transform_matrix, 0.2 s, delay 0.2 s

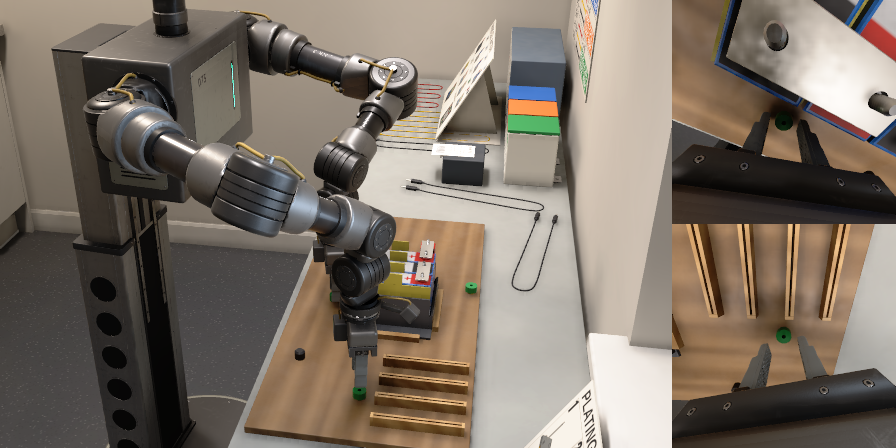R 499 -297 74, -1 0 -100, 35 -94 0, 38. L 373 -12 43, 0 1 -100, 36 -93 -1, 38. Base. Camera 798 -1446 1009, -25 84 -48, 96 28 -1
right matrix: 0.936 0.351 -0.007 0.499 0.351 -0.936 -0.003 -0.297 -0.008 0.000 -1.000 0.074; gripper: 0.038
left matrix: 0.934 0.356 -0.001 0.373 0.356 -0.934 0.005 -0.012 0.001 -0.006 -1.000 0.043; gripper: 0.038
base: 0.000 0.000 0.000

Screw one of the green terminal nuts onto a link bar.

right matrix: 0.936 0.351 -0.007 0.499 0.351 -0.936 -0.003 -0.298 -0.008 0.000 -1.000 0.074
left matrix: 0.934 0.356 0.000 0.373 0.356 -0.934 0.005 -0.012 0.002 -0.004 -1.000 0.033
